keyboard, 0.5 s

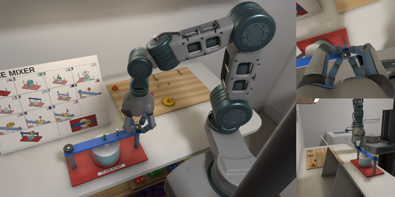R 0 598 523, 0 100 0, 81 0 -58, 32, tips 0 -25 158, 25 0 158, 0 26 157, -26 0 158. Base. Camera 736, 4 66 75, 100 -6 0

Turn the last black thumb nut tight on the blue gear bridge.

> a1 f1 e19 x23 thumb 0 6 -4 index -13 0 -6 middle 0 -11 -5 ring 12 0 -5
